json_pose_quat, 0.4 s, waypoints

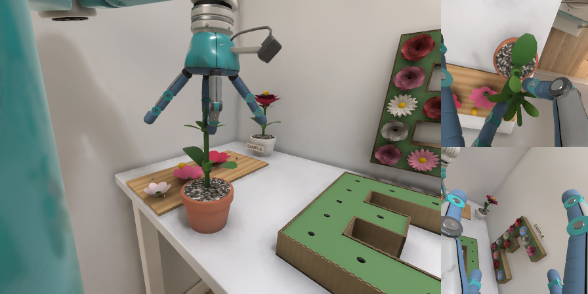R 447 -180 479, 38 92 -7, 92 -38 -7, 126, tips 0 -73 123, 72 0 123, 0 72 123, -72 0 123. L 313 326 184, -3 4 -100, -44 -90 -3, 27, tips 0 21 123, 91 0 113, 0 -20 123, -91 0 113. Base. Head 52 17. Camera 136 73 240, 59 75 -30, 78 -62 0
{"right": {"position": [0.447, -0.180, 0.479], "rotation": [0.399, -0.620, -0.388, -0.553], "gripper": 0.126, "thumb": [0.000, -0.073, 0.123], "index": [0.072, 0.000, 0.123], "middle": [0.000, 0.072, 0.123], "ring": [-0.072, 0.000, 0.123]}, "left": {"position": [0.313, 0.326, 0.184], "rotation": [0.018, -0.974, 0.225, 0.019], "gripper": 0.027, "thumb": [0.000, 0.021, 0.123], "index": [0.091, 0.000, 0.113], "middle": [0.000, -0.020, 0.123], "ring": [-0.091, 0.000, 0.113]}, "base": [0.000, 0.000, 0.000], "head": [0.899, 0.299]}

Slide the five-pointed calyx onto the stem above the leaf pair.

{"left": {"gripper": 0.035, "thumb": [0.000, 0.024, 0.123], "index": [0.091, 0.000, 0.112], "middle": [0.000, -0.024, 0.123], "ring": [-0.090, 0.000, 0.113]}, "base": [0.000, 0.000, 0.001], "head": [0.894, 0.305]}
